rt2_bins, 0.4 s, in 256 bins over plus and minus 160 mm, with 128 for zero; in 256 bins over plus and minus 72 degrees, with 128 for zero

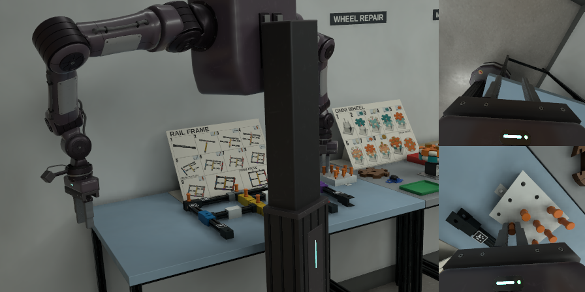R 168 -686 49, 0 1 -100, -94 -35 0, 15. L 300 394 152, 0 0 -100, 98 -17 0, 44. Base. Camera -786 1098 602, 63 -74 -21, -77 -64 -6

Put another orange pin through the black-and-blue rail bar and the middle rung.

0 128 129 151 127 128 128 255 128 128 128 128 128 128 152 128 128 128
